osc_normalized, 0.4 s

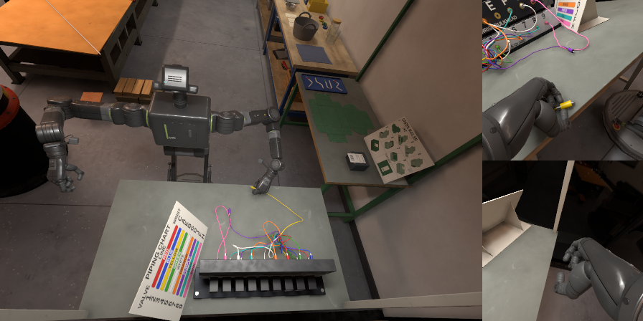R 372 -371 1164, 7 35 -93, 98 -17 1, 15, tips 17 26 106, 17 68 108, 7 43 74, -10 40 66, -22 39 60. L 195 437 846, -11 -34 -93, -95 32 0, 5, tips 18 -31 106, 19 -60 108, 6 -43 74, -10 -40 66, -22 -39 59. Base. Camera 819 154 2057, -56 14 -81, 3 99 15

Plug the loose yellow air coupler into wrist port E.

[0.000, 0.000, 0.000, 0.000, 0.000, 0.000, 0.69, 0.000, 0.000, 0.000, 0.000, 0.000, 0.000, 0.000, 0.000, 0.000, 0.000, 0.000, 0.000, 0.000, 0.000, 0.000, 0.000, 0.000, 0.000, 0.000, 0.000, 0.000, 1.00, 0.004, -0.043, -0.021, 0.004, 0.043, -0.025, 0.002, 0.003, -0.009, 0.000, 0.000, -0.009, 0.004, -0.005, -0.008, 0.000, 0.000, 0.000]
